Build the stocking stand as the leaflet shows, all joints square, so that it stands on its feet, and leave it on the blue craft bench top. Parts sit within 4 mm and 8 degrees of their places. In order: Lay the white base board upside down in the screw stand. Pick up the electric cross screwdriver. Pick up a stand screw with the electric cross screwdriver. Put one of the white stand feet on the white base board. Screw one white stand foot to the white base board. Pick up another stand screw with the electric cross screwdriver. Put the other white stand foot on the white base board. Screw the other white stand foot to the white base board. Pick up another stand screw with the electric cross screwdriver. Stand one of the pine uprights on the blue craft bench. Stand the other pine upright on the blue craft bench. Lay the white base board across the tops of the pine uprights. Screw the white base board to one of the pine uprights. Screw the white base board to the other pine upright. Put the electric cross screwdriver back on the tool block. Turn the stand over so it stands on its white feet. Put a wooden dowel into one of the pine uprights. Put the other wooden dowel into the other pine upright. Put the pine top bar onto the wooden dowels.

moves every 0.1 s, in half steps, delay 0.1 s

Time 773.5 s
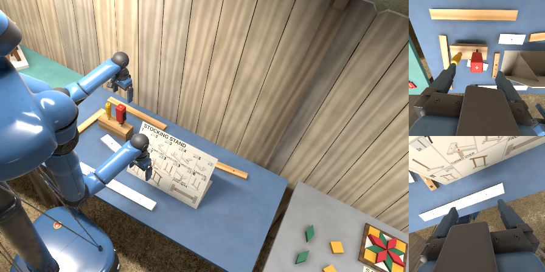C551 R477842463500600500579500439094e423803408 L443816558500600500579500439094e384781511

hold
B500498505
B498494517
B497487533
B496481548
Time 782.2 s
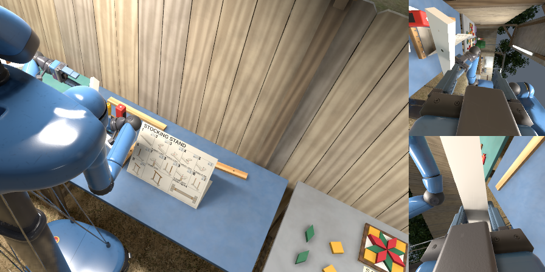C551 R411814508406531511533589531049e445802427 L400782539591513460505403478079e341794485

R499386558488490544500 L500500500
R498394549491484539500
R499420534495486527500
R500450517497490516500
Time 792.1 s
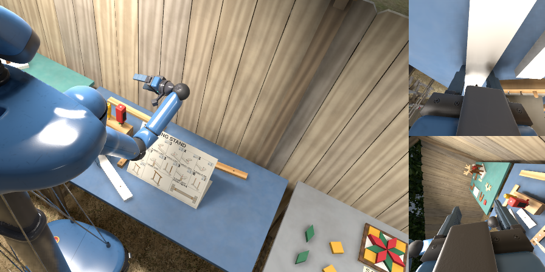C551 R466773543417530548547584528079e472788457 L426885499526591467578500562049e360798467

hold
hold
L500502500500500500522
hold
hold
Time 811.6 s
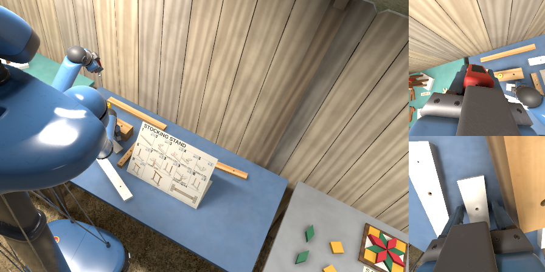C551 R430885531500600500566500575068e438793459 L413779570516574565562544435046e368788484

R500506500
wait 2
R499498498500500500460
R499500498500500500460
R499500498500500500460
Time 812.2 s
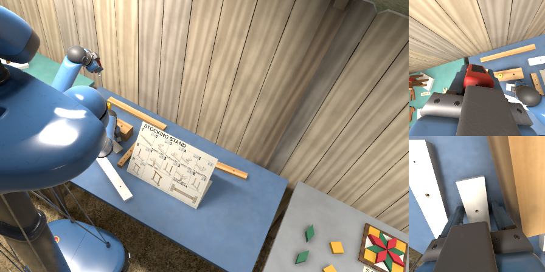C551 R430886531500600500566500575068e438792459 L413779570516574565562544435046e368788484

R500498500
R500498500500500500460
R500498500500500500490
R500498500500500500490
R499498498500500500490
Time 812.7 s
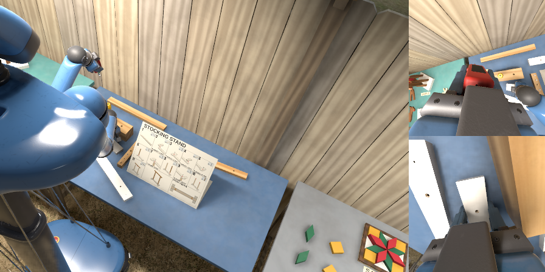C551 R430886531500600500566500575048e438792459 L413779570516574565562544435046e368788484

hold
hold
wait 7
R500488500
R499474498
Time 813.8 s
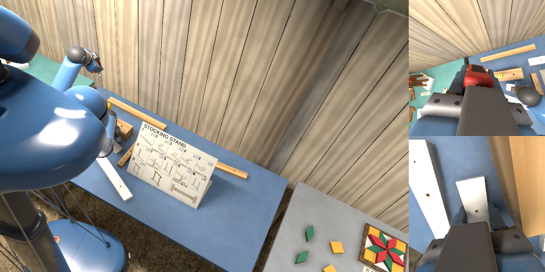C551 R430884531500600500566500575048e438793459 L413779570516574565562544435046e368788484

R499458498
R495446493501496502500
R483446487498484507500
R469456477497470510500
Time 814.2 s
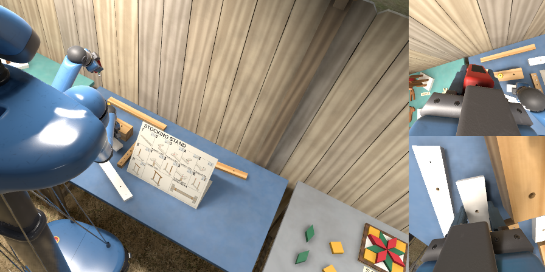C551 R429874530498600500562502578048e438795453 L413779570516574565562544435046e368788484

R456464477498456505500
R448468480499448498500
R451468494502446489500
R455470510505446479500
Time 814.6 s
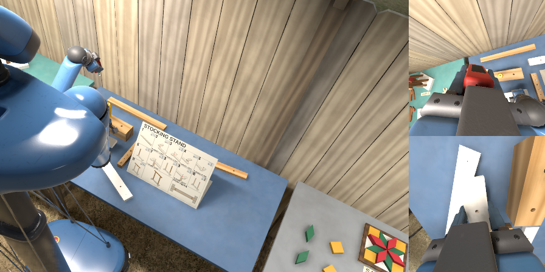C551 R419867526500600499529501596048e435797449 L413779570516574565562544435046e368788484

R455476522505446479500
R454484527503446484500
R458494525501444491500
R459500523497444499500
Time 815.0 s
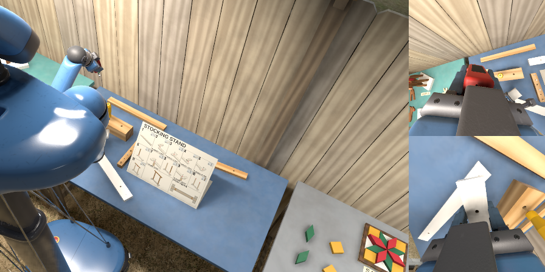C551 R409864531512599504487498599048e428794454 L413779570516574565562544435046e368788484

R459508517495444504500
R461512510493446509500
R466518506491452512500
R473522503494460513500
